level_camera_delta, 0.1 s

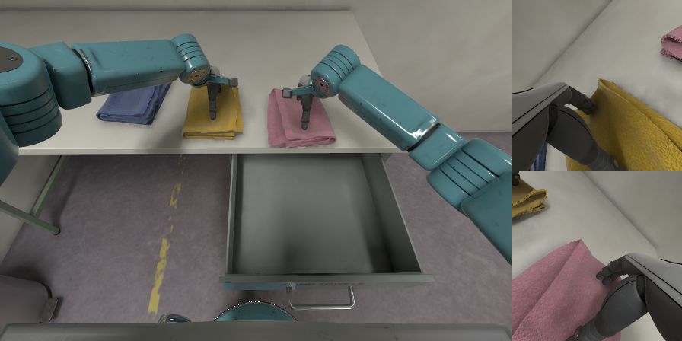R 132 466 501, 0 100 1, 0 -1 100, 96, tips 16 -9 124, 21 103 125, 4 103 125. L -117 466 538, -1 100 1, -1 1 -100, 96, tips 15 9 124, 21 -101 126, 4 -103 125. Base. Head 0 57. Camera 1293, 0 84 54, 100 0 0

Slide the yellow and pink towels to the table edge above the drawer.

R508501500500500500499t499500500i500500500m499500500 L511501499499500500499t501499500i500498499m500500500 B500500500
